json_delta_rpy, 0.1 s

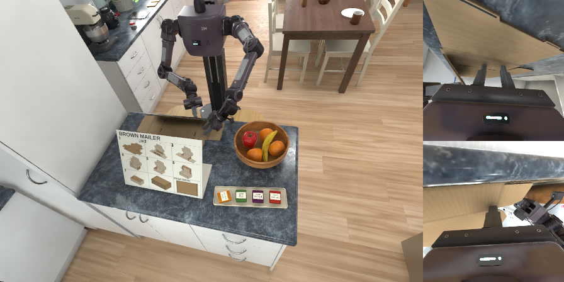R 636 62 958, 91 36 -20, -37 93 0, 0. L 707 131 918, 28 -70 -66, 93 36 1, 31. Base. Camera 1482 476 1885, -57 -23 -79, -22 97 -13

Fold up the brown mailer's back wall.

{}
